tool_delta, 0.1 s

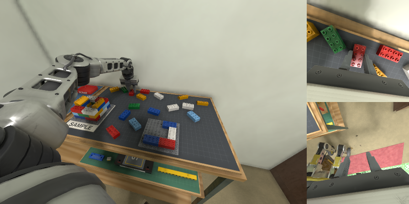R 435 222 -8, 0 100 0, 97 0 -23, 48. L -153 372 638, 2 98 20, 99 0 -12, 31. Base. Camera 405, 0 59 81, 100 0 0

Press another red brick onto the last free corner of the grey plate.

R500500500 L500500501500500500469 B500500500
